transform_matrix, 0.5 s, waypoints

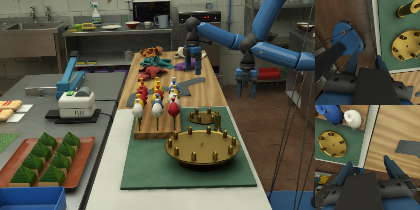R 507 -354 200, 0 0 -100, 0 -100 0, 94. L 397 -52 136, 0 0 -100, 71 -71 0, 52. Base. Camera 1444 1425 738, -36 -87 -34, -92 40 -4
right matrix: 1.000 0.000 0.000 0.507 0.000 -1.000 0.000 -0.354 0.000 0.000 -1.000 0.200; gripper: 0.094
left matrix: 0.709 0.705 -0.001 0.397 0.705 -0.709 0.004 -0.052 0.002 -0.003 -1.000 0.136; gripper: 0.052
base: 0.000 0.000 0.000

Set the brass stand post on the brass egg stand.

right matrix: 1.000 0.000 0.001 0.507 0.000 -1.000 0.000 -0.354 0.001 0.000 -1.000 0.201
left matrix: 0.709 0.705 0.000 0.396 0.705 -0.709 0.003 -0.051 0.002 -0.003 -1.000 0.137
base: 0.029 0.037 -0.068
